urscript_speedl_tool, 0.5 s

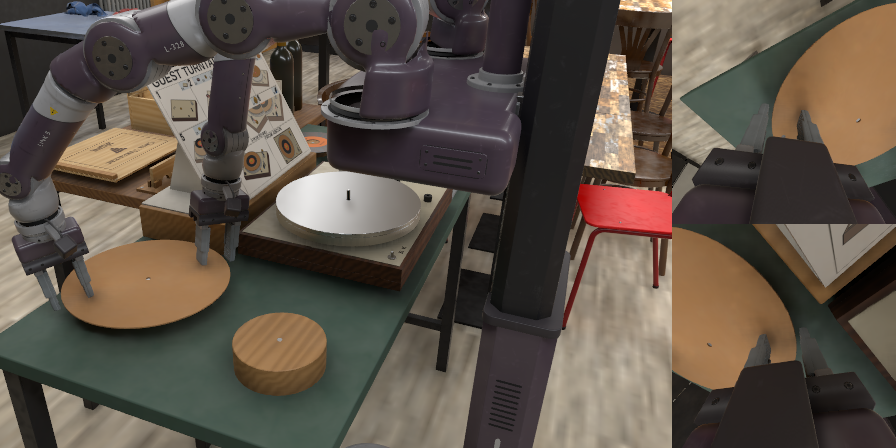R -209 572 981, -12 99 -7, 83 14 54, 44. L -423 571 843, 12 99 8, 83 -14 54, 43. Base. Camera 608, 1 46 89, 100 -2 0

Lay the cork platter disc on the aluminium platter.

speedl(in_tool([0.003, -0.016, 0.009, 0.01, 0.02, -0.03]), a=5) # right
rq_move(137) # right
speedl(in_tool([-0.001, 0.021, 0.006, 0.00, 0.00, 0.00]), a=5) # left
rq_move(139) # left
set_base([0.000, 0.000, 0.000])
